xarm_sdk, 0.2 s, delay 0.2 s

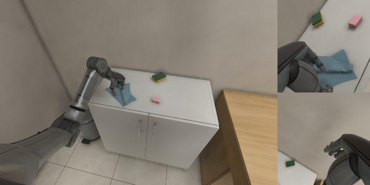R 710 -35 798, 0 0 -100, 100 0 0, 114, tips 18 -13 147, 25 124 148, 5 125 149, -15 125 145, -33 123 122. L 708 281 76, -12 7 -99, -86 49 13, 20, tips 17 -29 148, 18 -82 149, 8 -52 89, -12 -48 78, -25 -47 71. Head 13 45. Camera 137 19 681, 69 15 -71, 22 -98 0
right.set_servo_cartesian([709.7, -35.1, 798.2, -179.9, 0.1, 89.9])
right.set_gripper_position(850)
right.move_thumb(17.7, -12.7, 147.0)
right.move_index(25.1, 124.1, 148.4)
right.move_middle(4.7, 124.6, 149.1)
right.move_ring(-14.9, 125.1, 144.7)
right.move_little(-33.4, 123.0, 122.4)
left.set_servo_cartesian([708.3, 280.7, 75.7, 172.4, 0.0, -119.7])
left.set_gripper_position(146)
left.move_thumb(17.4, -29.4, 148.1)
left.move_index(18.2, -81.9, 149.3)
left.move_middle(7.6, -51.6, 88.7)
left.move_ring(-11.6, -47.8, 78.3)
left.move_little(-25.5, -46.5, 71.1)
head.move(12.6, 44.6)

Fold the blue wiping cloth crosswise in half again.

right.set_servo_cartesian([709.6, -35.0, 798.2, -179.9, 0.1, 89.9])
left.set_servo_cartesian([790.1, 349.1, 95.9, 174.5, 0.0, -125.1])
left.set_gripper_position(165)
left.move_thumb(18.0, -27.1, 148.1)
left.move_index(18.2, -83.2, 149.3)
left.move_middle(7.5, -51.5, 88.0)
left.move_ring(-11.6, -47.8, 78.4)
left.move_little(-25.2, -46.5, 71.1)
